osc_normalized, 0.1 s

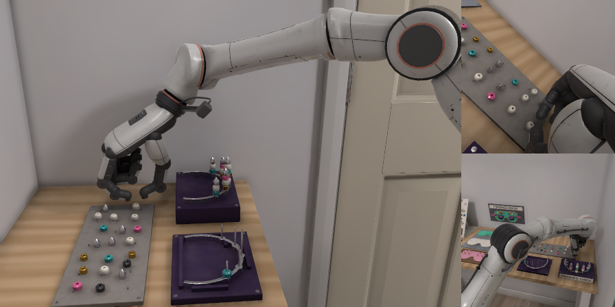R 603 -487 23, 1 0 -100, 100 -7 1, 3, tips 24 49 155, 25 85 157, 9 62 105, -14 57 94, -30 56 84. Base. Camera 737 351 440, -35 -87 -36, -93 37 1

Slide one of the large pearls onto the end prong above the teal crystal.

[0.011, 0.012, -0.031, 0.000, 0.000, 0.000, 0.95, 0.000, 0.000, 0.000, 0.000, 0.000, 0.000, 0.000, 0.000, 0.000, 0.000, 0.000, 0.000, 0.000, 0.000, 0.000, 0.000, 0.000, 0.000]
